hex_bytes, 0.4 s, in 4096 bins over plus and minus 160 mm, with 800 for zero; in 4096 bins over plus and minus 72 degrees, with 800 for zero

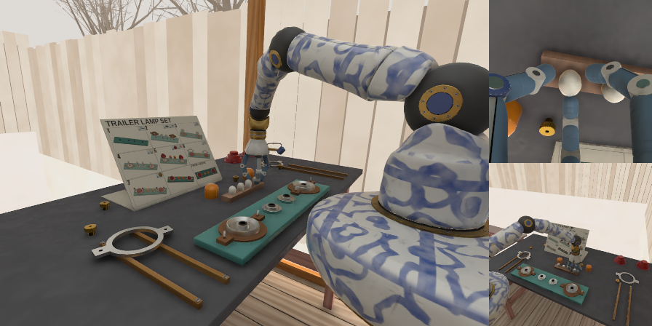R 52 280 929, 0 100 0, -80 0 -59, 36, tips 0 -26 146, 22 13 146, -22 13 147. Base. Camera 319, 1 23 97, 100 -3 0

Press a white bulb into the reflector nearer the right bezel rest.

8017FE80A800800800D7E80086A7FF7A67CC7FD8687C07FF800800800
